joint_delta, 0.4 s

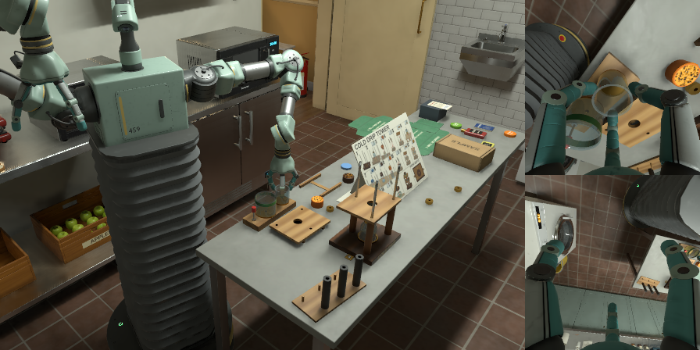R joints -29 134 68 99 -98 137 90, 364 -266 607, 0 0 -100, 0 100 0, 142, tips 0 -82 147, 71 41 147, -71 41 147. L joints 62 98 -113 130 -142 59 116, 182 459 82, 1 0 -100, 5 100 0, 52, tips 0 34 146, 29 -17 146, -29 -17 146. Torso joints 482. Base. Camera 1403 -328 1001, -75 43 -51, 50 87 -1

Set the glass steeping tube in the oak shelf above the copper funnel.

R497497502505501496506500 L554586592572577634372485t500484495i480512492m520512492 T503 B500500500
